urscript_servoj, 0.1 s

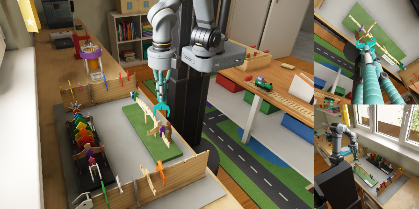R joints 49 20 13 124 -12 50 -79, 266 -382 263, 1 0 -100, -7 -100 0, 8. Torso joints 797. Base. Camera 898 -714 710, -74 37 -56, 44 90 0
servoj([0.8519, 0.3559, 0.2304, 2.1652, -0.2170, 0.8703, -1.3781])
rq_move(239)
set_torso([0.797])
set_base([0.000, 0.000, 0.0000])

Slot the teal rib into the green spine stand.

servoj([1.0137, 0.3301, 0.1711, 2.2545, -0.2220, 0.8436, -1.7763])
rq_move(254)
